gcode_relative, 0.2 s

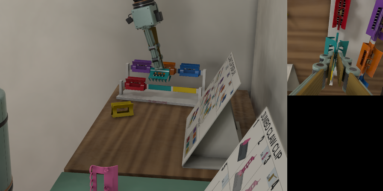R 771 -488 940, -6 -27 -96, 99 -17 -1, 8. Camera -1140 -656 1386, 95 11 -29, 12 -99 1

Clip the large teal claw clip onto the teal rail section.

G91 G1 X0.7 Y0.1 Z-1.4 A0.0 B0.0 C0.0 S6.2
